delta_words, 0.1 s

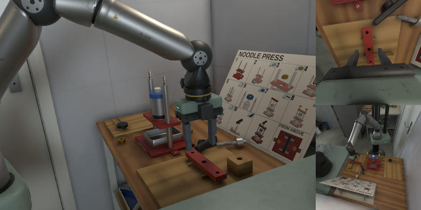R 81 309 646, -1 100 0, 94 1 35, 58. Base. Camera 395, -3 29 96, 100 10 0

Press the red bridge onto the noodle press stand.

R right 6 down 11 near 11 ccw 2 tipright 1 B500500500
